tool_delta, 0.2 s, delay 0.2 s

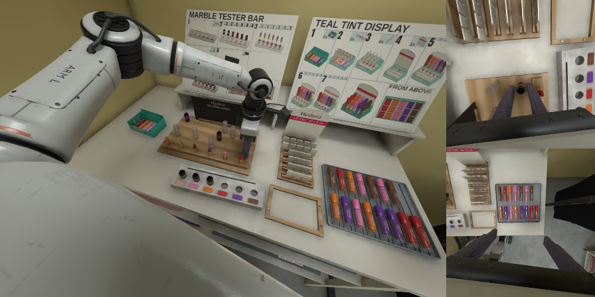R 438 205 86, 0 100 0, 88 0 -47, 128. L 87 447 374, 0 100 0, -25 0 -97, 34. Base. Head 28 49. Camera 1336, 0 76 65, 100 0 0

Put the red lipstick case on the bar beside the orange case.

R500500500 L500500500500500500479 B500500500
